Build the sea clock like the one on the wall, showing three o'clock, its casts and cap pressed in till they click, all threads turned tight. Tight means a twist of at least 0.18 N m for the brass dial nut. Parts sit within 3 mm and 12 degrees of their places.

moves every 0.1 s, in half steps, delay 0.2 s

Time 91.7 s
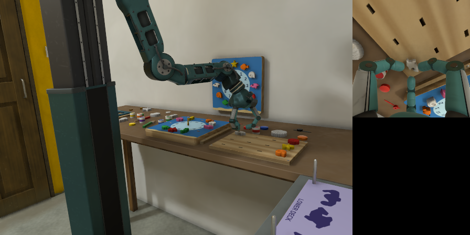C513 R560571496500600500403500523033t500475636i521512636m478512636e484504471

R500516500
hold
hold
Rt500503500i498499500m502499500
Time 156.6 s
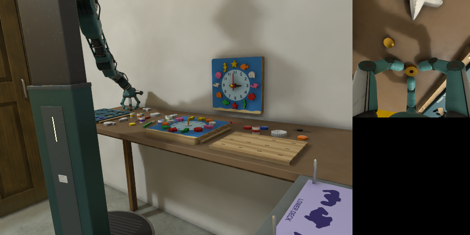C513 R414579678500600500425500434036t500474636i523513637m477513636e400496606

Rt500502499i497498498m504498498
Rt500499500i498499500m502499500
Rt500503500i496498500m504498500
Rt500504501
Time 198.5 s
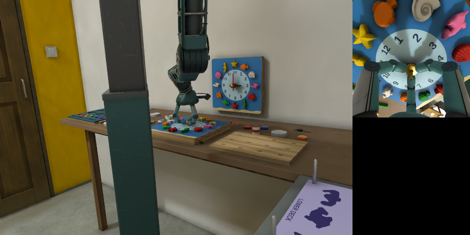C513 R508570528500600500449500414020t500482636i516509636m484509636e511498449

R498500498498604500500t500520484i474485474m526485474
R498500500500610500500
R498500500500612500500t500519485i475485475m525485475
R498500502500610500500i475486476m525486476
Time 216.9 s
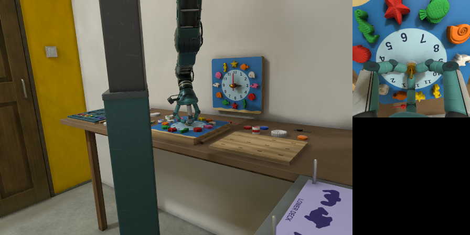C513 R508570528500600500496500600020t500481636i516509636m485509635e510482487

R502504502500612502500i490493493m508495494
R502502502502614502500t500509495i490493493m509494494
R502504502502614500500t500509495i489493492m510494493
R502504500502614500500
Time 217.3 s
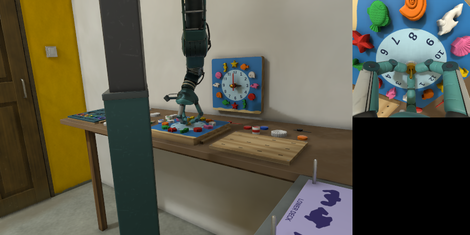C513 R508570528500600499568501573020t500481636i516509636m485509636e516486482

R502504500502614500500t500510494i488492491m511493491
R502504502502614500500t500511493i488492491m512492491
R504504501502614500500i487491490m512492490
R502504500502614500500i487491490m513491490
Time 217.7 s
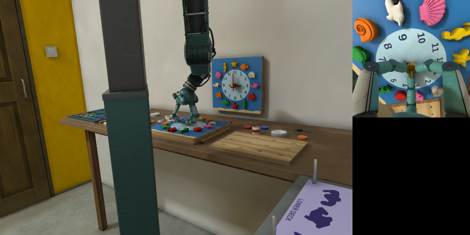C513 R508570528500600499600500501020t500481636i516509636m485509636e518493468

R502504500502612500500t500512493i486490489m514491489
R502502502502592500500t500513492i486490489m514491489
R504504499502552500500i485489488m515490488
Rt500513491i485489487m516490487
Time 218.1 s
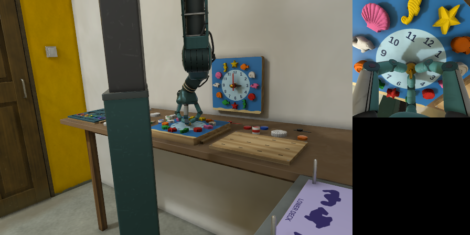C513 R508570528499600499572500431020t500481636i516509636m485509636e516498454

R502504500502504498500t500514490i484489486m516489486
Ri484489486m517489486
Rt500515489i483488485m517488485
Ri483488485m518488485
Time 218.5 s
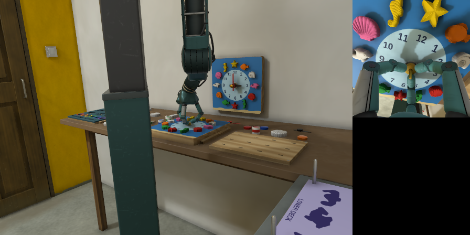C513 R508570528499600500562500421020t500481636i515509636m485509636e515498450

Rt500509494i490493492m511493492
Rt500501499i499499499m501499499
Rt500499500i501500500m499500500
Rt500498500i502501500m498501500
Rt500497500i503502500m498501500
Rt500497500i503502500m497502500
Rt500497500
Ri502501500m497501500
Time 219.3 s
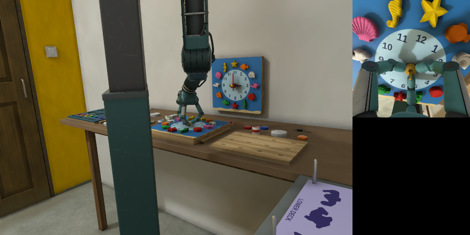C513 R508570528500600500561500421024t500478636i517510636m483510636e515498450

Rt500499500
Ri501501501
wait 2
R500500500500482500500
R500500500500440500500
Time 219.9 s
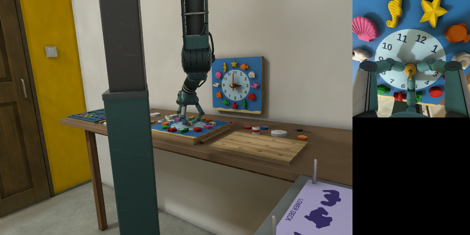C513 R508570528500600500561500421030t500476636i520511636m480512636e515498450

R502500502500406500500
R500498502500392500500
R500498502500388500500
R500500502500388500500
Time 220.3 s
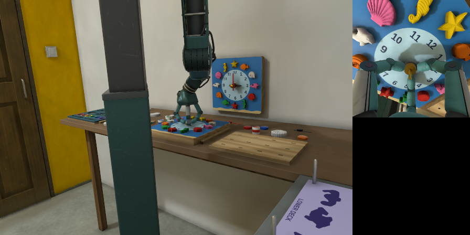C513 R508570528500600500590500457030t500476636i520511637m480512636e516497455

R500500502498390500500
R498500500498390500500
R498498500498390500500
R500498500498390500500
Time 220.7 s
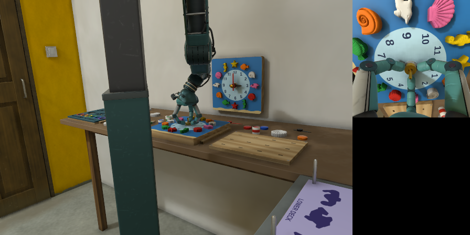C513 R508570528500600500594500534030t500476636i520511637m480512636e518492470

R500498502500390500500
R498500500500390500500
R498500500500390500500
R498500500500390500500
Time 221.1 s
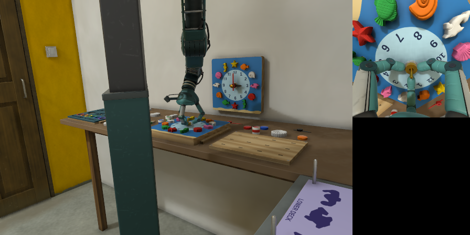C513 R509570528500600500541500591030t500476636i520511637m480512636e515485483

R500500500500390500500
R500500498500390498500
R500500498500392498500
R500500500500390500500
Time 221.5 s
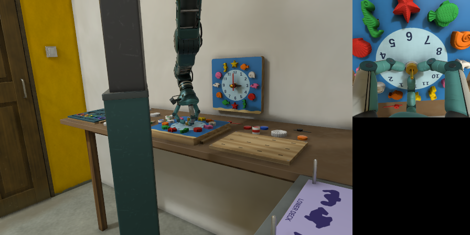C513 R508570528500600500464500593030t500476636i520511637m480512636e509483486

R500500500500390500500
R500500498500390500500
R500500498500390500500
R500500498502390500500
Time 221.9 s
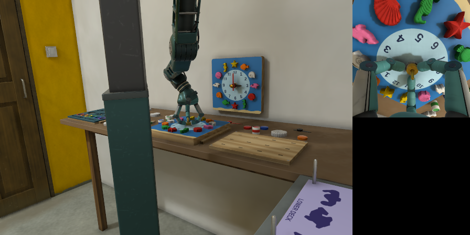C513 R508570528500600500408500540030t500476636i520511637m480512636e506489477

R500490498502410498500
R502468498502452498500
R500452500500486500500
R500448500
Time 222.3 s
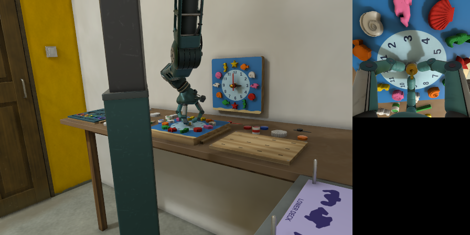C513 R508569528500600500404500473030t500476636i520511637m480512636e507495462

R500460498
R500480498
hold
hold
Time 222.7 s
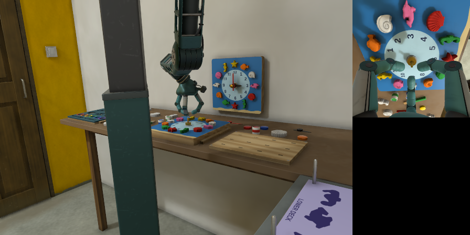C513 R508559528500600500404500471030t500476636i520511637m480512636e508496459

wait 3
R498502502
hold
R500500500
hold
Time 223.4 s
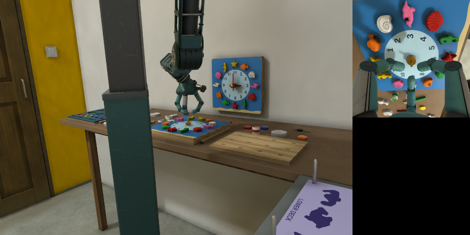C513 R508559528500600500404500471030t500476636i520511637m480512636e508496459

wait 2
R500498500e500508498
Re500516498
Re500526498
Re500532498
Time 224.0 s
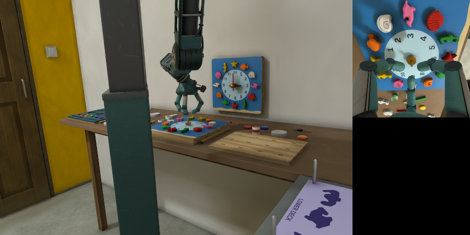C513 R508559528500600500404500471030t500476636i520511637m480512636e508496459

Re500538500
Re500540500
Re498538502
Re499536504
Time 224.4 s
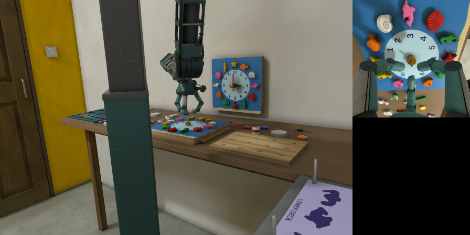C513 R508559528500600500404500471030t500476636i520511637m480512636e508503459

R500500500e499532504
Re499528504
R500502500
Re500512502
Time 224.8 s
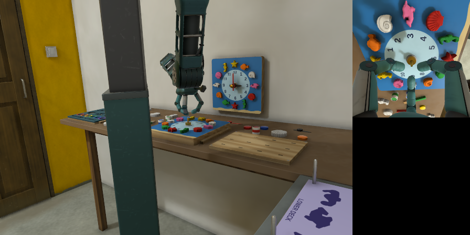C513 R508559528500600500404500471030t500476636i520511637m480512636e508510460

hold
hold
hold
hold
